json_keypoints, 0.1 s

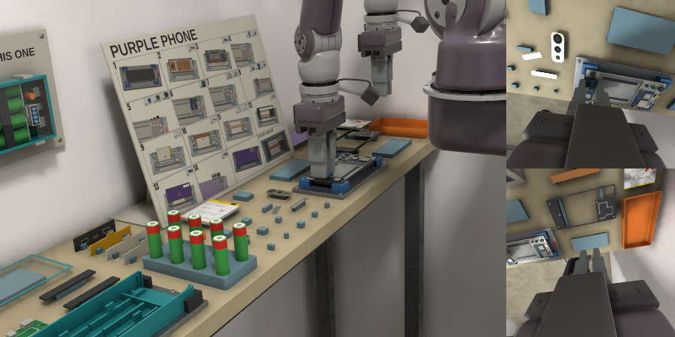R 370 -257 126, -1 0 -100, 0 -100 0, 12. L 369 15 40, 0 0 -100, 1 -100 0, 20. Base. Camera -137 954 394, 54 -78 -31, -83 -55 -7
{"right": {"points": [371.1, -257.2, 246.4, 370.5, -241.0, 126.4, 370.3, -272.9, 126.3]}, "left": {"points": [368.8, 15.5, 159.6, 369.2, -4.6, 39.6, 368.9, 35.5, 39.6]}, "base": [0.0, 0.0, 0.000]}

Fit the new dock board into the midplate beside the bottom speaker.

{"right": {"points": [371.1, -257.0, 246.4, 370.4, -240.8, 126.5, 370.3, -272.7, 126.4]}, "left": {"points": [368.9, 15.5, 156.8, 369.3, -0.6, 36.8, 369.1, 31.6, 36.8]}, "base": [0.2, 0.2, 0.000]}
